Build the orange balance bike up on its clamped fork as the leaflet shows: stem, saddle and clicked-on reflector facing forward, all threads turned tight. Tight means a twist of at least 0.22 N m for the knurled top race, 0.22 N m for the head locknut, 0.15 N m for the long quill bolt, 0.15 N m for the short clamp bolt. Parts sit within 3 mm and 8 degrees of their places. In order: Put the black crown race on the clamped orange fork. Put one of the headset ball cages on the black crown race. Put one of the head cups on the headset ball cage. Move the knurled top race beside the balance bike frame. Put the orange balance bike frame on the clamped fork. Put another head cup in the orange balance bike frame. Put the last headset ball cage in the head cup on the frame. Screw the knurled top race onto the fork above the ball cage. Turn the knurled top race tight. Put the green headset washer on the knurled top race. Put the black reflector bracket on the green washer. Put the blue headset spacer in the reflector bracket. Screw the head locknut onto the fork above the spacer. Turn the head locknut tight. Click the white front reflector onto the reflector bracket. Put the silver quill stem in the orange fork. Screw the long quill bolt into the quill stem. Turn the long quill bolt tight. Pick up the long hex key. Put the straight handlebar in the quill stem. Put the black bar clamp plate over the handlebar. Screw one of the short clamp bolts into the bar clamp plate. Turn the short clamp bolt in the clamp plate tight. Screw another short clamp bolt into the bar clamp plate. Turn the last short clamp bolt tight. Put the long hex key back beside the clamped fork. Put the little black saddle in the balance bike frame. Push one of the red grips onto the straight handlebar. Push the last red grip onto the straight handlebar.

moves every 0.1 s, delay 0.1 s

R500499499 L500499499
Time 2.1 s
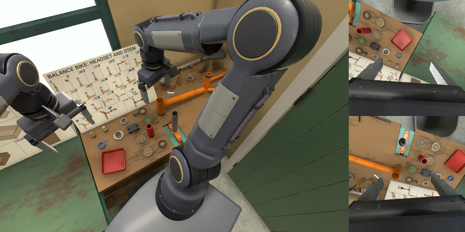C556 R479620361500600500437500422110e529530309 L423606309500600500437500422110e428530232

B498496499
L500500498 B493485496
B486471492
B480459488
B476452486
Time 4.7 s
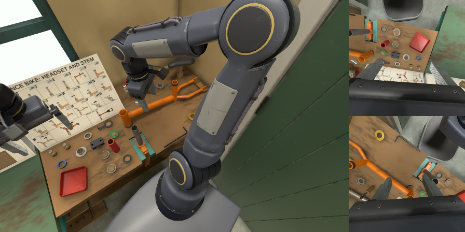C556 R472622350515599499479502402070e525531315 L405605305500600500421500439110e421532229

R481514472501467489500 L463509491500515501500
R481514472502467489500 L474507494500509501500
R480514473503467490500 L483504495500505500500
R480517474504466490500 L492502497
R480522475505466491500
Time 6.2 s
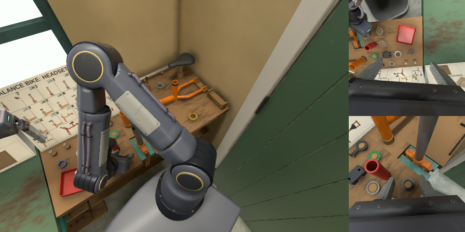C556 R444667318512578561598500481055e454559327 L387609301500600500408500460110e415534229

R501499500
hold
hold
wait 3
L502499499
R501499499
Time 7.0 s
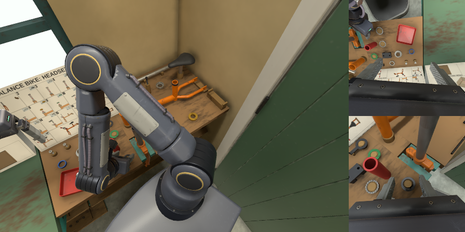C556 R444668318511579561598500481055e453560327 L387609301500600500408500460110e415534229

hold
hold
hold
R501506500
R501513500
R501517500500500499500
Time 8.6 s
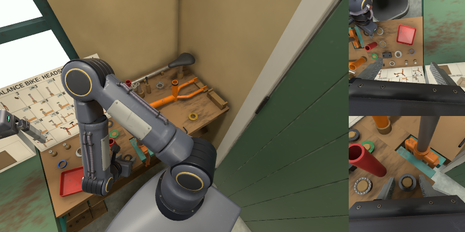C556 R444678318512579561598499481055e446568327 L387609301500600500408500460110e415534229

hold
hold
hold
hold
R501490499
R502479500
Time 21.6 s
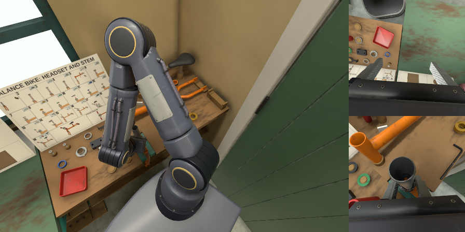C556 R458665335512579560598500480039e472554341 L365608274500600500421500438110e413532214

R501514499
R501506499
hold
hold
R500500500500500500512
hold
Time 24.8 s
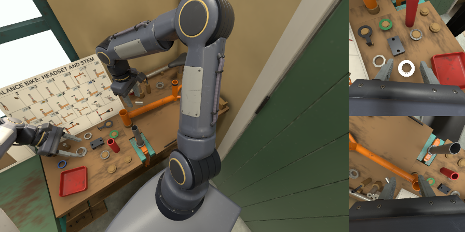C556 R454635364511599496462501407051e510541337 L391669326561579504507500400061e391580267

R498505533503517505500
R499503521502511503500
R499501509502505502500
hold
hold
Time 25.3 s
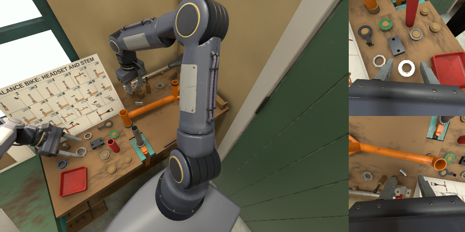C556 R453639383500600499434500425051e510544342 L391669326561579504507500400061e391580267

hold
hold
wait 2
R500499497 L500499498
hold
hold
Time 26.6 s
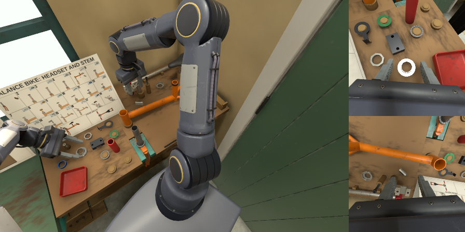C556 R453639383500600500434500425051e510544342 L391674325561579504507500400061e390583268

L501512499
L500506499
L500502499
hold
L501499499500500500474
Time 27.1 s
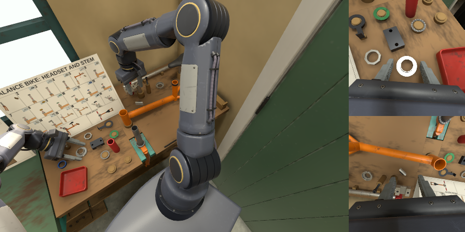C556 R453639383500600500434500425051e510544342 L391679325561579504507500400061e389587269

hold
hold
hold
hold
hold
hold
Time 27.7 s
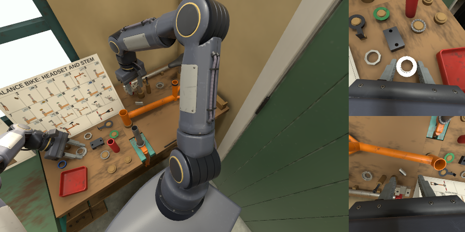C556 R453639383500600500434500425051e510544342 L392679325561579504507500400047e389587269

hold
L501489499
L504478499
L516470501
L530467502
L538464503
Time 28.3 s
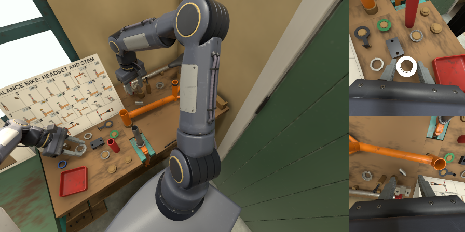C556 R453639383500600500434500425051e510544342 L394672326561579504507500400047e391580267

L540462504
L541461504
L543462504
L544465504
L546466504
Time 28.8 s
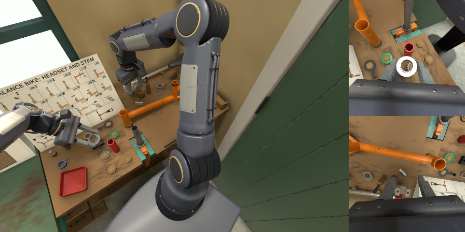C556 R452639383500600500434500425051e510544342 L418650328561579504507500400047e402562264

L548469504
L549472505
L550473505
L548475504
L546479504
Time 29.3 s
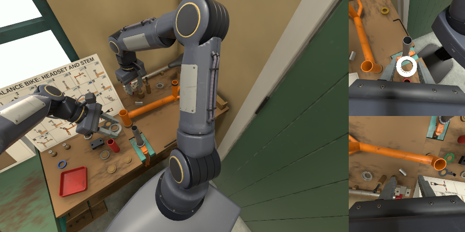C556 R452639383500600500434500425051e510544342 L444635331561579504507500400047e415550261

L539487503
L524501502
L511511500
L503510499
hold
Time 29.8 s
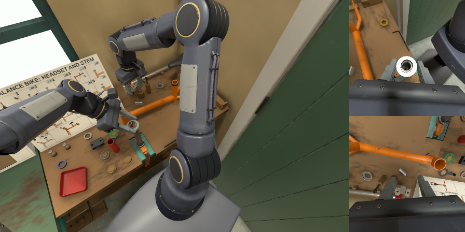C556 R452639383500600500434500425051e510544342 L458633333561579504507500400047e422548262

hold
hold
L501501499
L501504499
L501505498
L500505498
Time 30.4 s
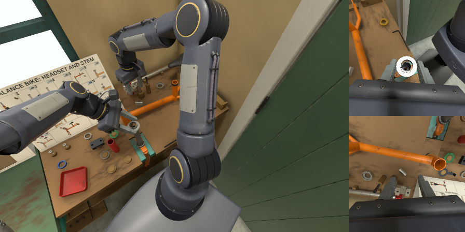C556 R452639383500600500434500425051e510544342 L459635333561579504507500400047e422548263

L500505498
L500504499
L501502499
hold
hold
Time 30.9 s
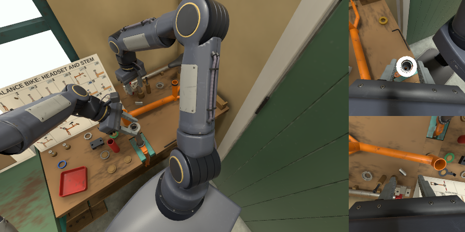C556 R452639383500600500434500425051e510544342 L459638333561579504507500400047e422549264

hold
L500512499
L500525499e500511511
L500534498
L500535499501500500500
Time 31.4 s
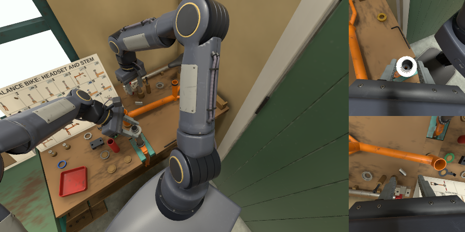C556 R452639383500600500434500425051e510544342 L459645333562579504507499400047e422551266

R500498498 L500538498
L500539498
L500536499
L500533499
L499524499
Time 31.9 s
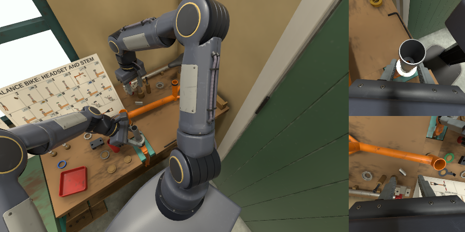C556 R452638382500600500434500425051e510544342 L459665333562579504507500400047e419562274

L500514499
L500506499
hold
R500499499
hold
L500499499500500500512
hold
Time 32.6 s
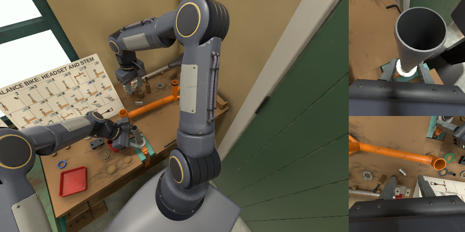C556 R452638382500600500434500425051e510544342 L459671333562579504507500400047e418567277

hold
hold
hold
hold
R508495497500501500511 L493490498
R518492496500502500500 L485480497
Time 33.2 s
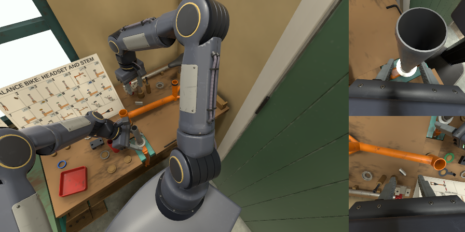C556 R452638382500600500434500425051e510544342 L459671333562579504507500400059e418567277

R531499494500504500500 L478472497
R541511492500506500500 L476469496500502501500
R549517492500507500500 L475466493500508504500
R552518491500507500500 L476466489501516507500
R552519491500507499500 L478471486502525510500
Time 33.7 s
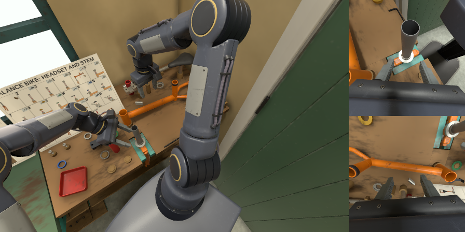C556 R470641380500600500428500430062e518539335 L448657331560580502502500400059e416559270

R552520491500507499500 L479474484503532513500
R549522491500505500500 L482480485504534514500
R549525491500505500500 L483483487506534514500
R548527491500504500500 L484486489508534513500
R548528491500504500500 L484485490510535512500
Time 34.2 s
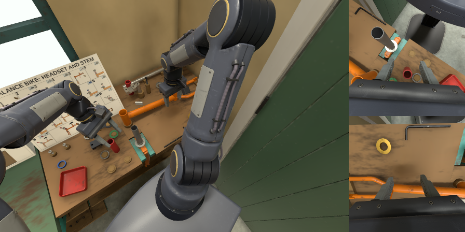C556 R494652376500600500421500438062e525537329 L437645325538591483455502411059e422552267

R543525492500504499500 L484486491511534511500
R539523493500503499500 L484486492512535510500
R526519495501502500500 L483490491512534508500
R513515497 L482495490512532507500
R505508498 L483501490510525505500
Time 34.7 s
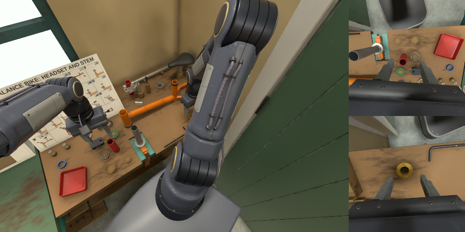C556 R518667372500600500417500444062e528541333 L427637320506599489408501462059e424543257

R501502499 L487504491507517502500
L493503494504509501500
L498501497
hold
hold
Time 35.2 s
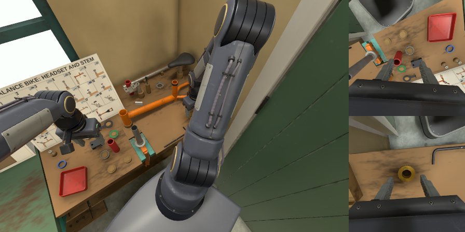C556 R519670372500600500417500444062e529542335 L422638317500600500401500490059e421539250

hold
R500506498
R500513498
R500516499
R501516499
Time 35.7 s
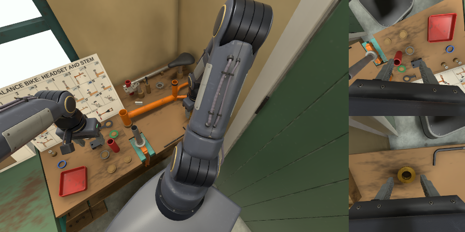C556 R519673372500600500417500444062e529544338 L422638317499600500401500489059e421539250

R501514499
R500511499
R500506499
hold
hold
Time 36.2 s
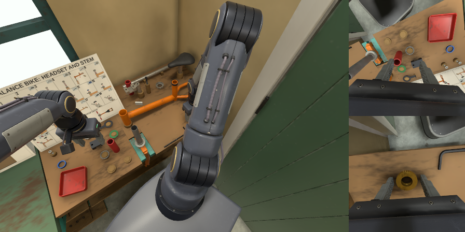C556 R519680372500600500417500444062e528548343 L422638317500600500401500489059e421539250

R500499498500500500474
hold
R500499499
hold
hold
hold
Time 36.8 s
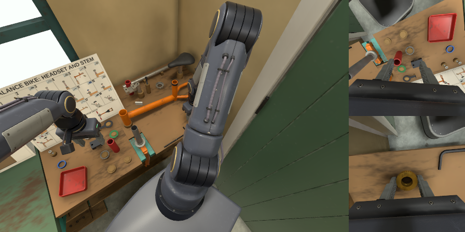C556 R519680372500600500417500444047e528548343 L422638317500600500401500489059e421539250

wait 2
R499489499
R494480499
R478479498e494489489
R460485498e487494497
R449490499e480498503
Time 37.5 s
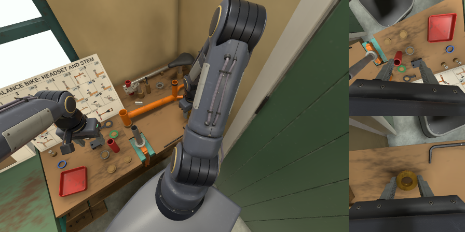C556 R513673372500600500417500444046e527545339 L422638317499600500401499489059e421540250

R445494498e477501507
R443497498e475504510
R444501498e473507513
R453507498
R464512498
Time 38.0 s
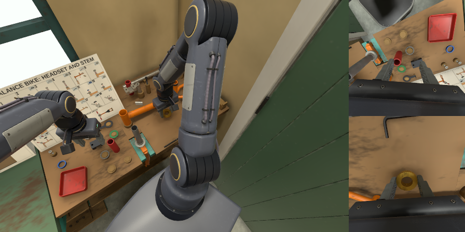C556 R484672372500600500417500444046e515545343 L422639317499600500401500489059e421540250

R479515499
R493514499
R500507499
hold
R501499498
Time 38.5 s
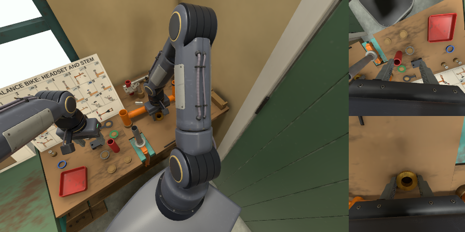C556 R476679371500600500417500444046e506551349 L422639317499600500401499489059e421539250

hold
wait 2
R500499499
R500501499
R500502500
R500502500
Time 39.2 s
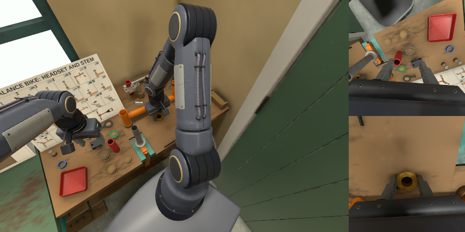C556 R476679371500600500417500444046e506551349 L422639317500600500401500489059e421539250

R500501499
hold
hold
R500499498500500500512
hold
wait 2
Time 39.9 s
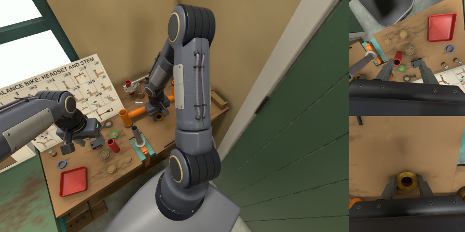C556 R476680371500600500417500444046e505551350 L422639317500600500401500489059e421539250

hold
hold
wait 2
R500489499
R502478497500502500500
R511475488497512498500
